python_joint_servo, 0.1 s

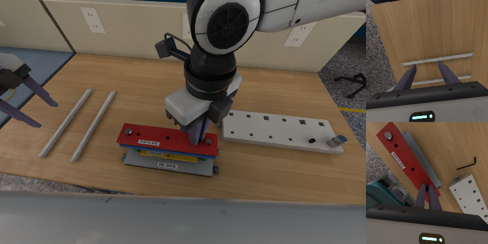R joints 118 19 -100 119 113 -77 53, 307 -26 136, 0 1 -100, 67 -74 -1, 11. L joints 119 81 -117 102 -85 91 -76, 400 461 88, 0 0 -100, 99 -10 0, 73. Torso joints 343. Camera 141 3 449, 56 2 -83, 4 -100 0
right.servo_j([2.057, 0.327, -1.753, 2.077, 1.977, -1.338, 0.920])
right.gripper.move(0.011)
left.servo_j([2.075, 1.417, -2.039, 1.781, -1.490, 1.585, -1.329])
left.gripper.move(0.073)
torso.move(0.343)

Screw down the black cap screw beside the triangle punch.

right.servo_j([2.068, 0.319, -1.762, 2.070, 1.985, -1.337, 1.019])
right.gripper.move(0.026)
